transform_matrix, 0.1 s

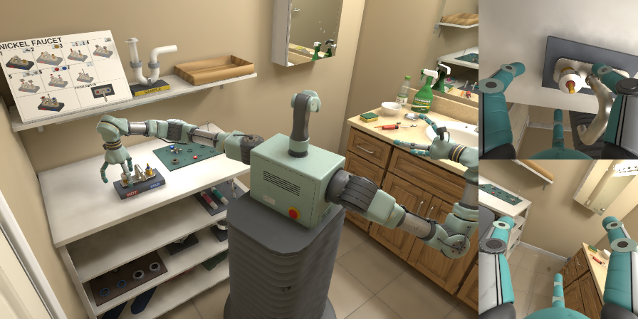R 398 -249 293, 29 95 -9, 95 -30 -4, 142, tips 0 -82 147, 71 41 147, -71 41 147. L -307 636 83, 0 0 -100, 89 45 0, 115, tips 0 66 147, 57 -33 147, -56 -33 147. Base. Camera -793 -466 861, 63 56 -54, 66 -75 -1
right matrix: 0.062 0.955 0.291 0.398 0.074 -0.295 0.953 -0.249 0.995 -0.037 -0.089 0.293; gripper: 0.142; thumb: 0.000 -0.082 0.147; index: 0.071 0.041 0.147; middle: -0.071 0.041 0.147
left matrix: -0.451 0.892 0.001 -0.307 0.892 0.451 0.000 0.636 -0.001 0.001 -1.000 0.083; gripper: 0.115; thumb: 0.000 0.066 0.147; index: 0.057 -0.033 0.147; middle: -0.056 -0.033 0.147
base: 0.000 0.000 0.000

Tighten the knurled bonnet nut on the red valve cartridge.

right matrix: 0.060 0.955 0.291 0.398 0.074 -0.295 0.953 -0.249 0.995 -0.036 -0.088 0.293
left matrix: -0.451 0.893 0.001 -0.312 0.893 0.451 0.000 0.633 -0.001 0.001 -1.000 0.083; middle: -0.057 -0.033 0.147
